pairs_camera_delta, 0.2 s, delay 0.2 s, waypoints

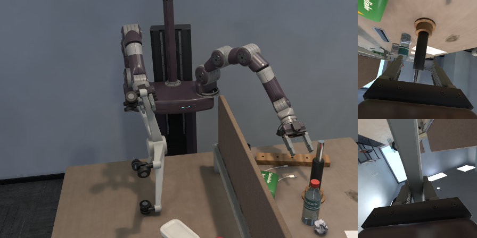R -118 -43 1567, 23 52 -83, 96 -28 9, 31. L 512 133 1698, 25 86 -44, 96 -17 22, 72. Base. Camera 1146, -5 -87 -49

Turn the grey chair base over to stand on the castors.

R: position x=-9 y=-8 z=-14 rotation rx=+2.5 ry=+9.2 rz=-13.8 grip=-10 | L: position x=+24 y=+12 z=-16 rotation rx=-0.3 ry=-1.7 rz=-1.4 | base forward=+0 left=+0 turn_left=+0.0
